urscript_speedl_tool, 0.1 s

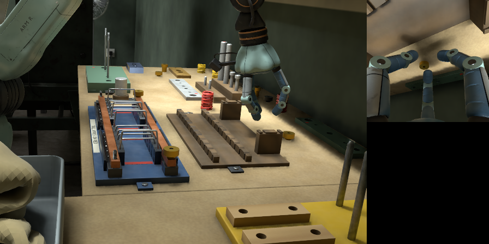R 193 247 925, 24 97 -1, 65 -15 75, 36, tips 0 -26 146, 23 13 146, -22 13 147. Base. Camera 304, 2 30 96, 100 -7 0

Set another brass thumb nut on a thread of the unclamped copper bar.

speedl(in_tool([-0.103, 0.022, 0.084, 0.04, 0.09, -0.15]), a=5)
rq_move(190)
set_thumb([0.000, 0.000, 0.000])
set_index([0.000, 0.000, 0.000])
set_middle([0.000, 0.000, 0.000])
set_base([0.000, 0.000, 0.00])
